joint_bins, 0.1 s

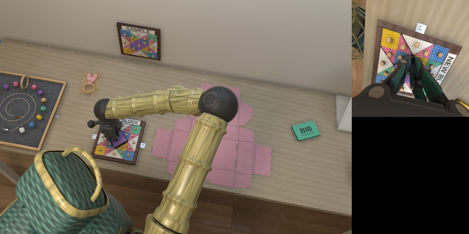R joints 113 -1 63 116 -78 -56 -2, 464 218 849, 0 1 -100, 94 35 0, 10. Torso joints 606. Base. Camera 22 -312 2251, 42 22 -88, 51 -86 3

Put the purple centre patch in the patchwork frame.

128 128 128 128 128 128 128 15 128 128 128 128
